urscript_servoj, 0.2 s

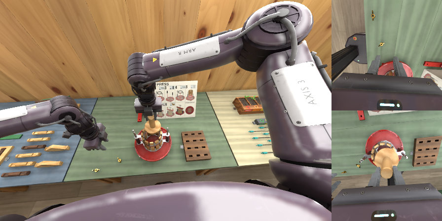R joints 115 4 -113 93 -68 23 0, 447 35 322, 0 -1 -100, -3 -100 1, 31. L joints 111 65 -129 122 -68 -4 52, 377 285 221, 1 0 -100, 100 -3 1, 34. Torso joints 893. Base. Camera 131 -5 777, 61 -7 -79, -10 -99 0
servoj([1.9998, 0.0737, -1.9651, 1.6285, -1.1902, 0.4051, 0.0081]) # right
rq_move(184) # right
servoj([1.9309, 1.1411, -2.2476, 2.1341, -1.1918, -0.0621, 0.9008]) # left
rq_move(175) # left
set_torso([0.893])
set_base([0.000, 0.000, 0.0000])

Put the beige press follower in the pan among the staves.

servoj([1.9276, 0.0262, -1.9938, 1.5983, -1.1486, 0.3422, 0.0307]) # right
rq_move(255) # right
servoj([1.9295, 1.1386, -2.2472, 2.1349, -1.1909, -0.0629, 0.9039]) # left
set_base([0.000, 0.000, -0.0002])
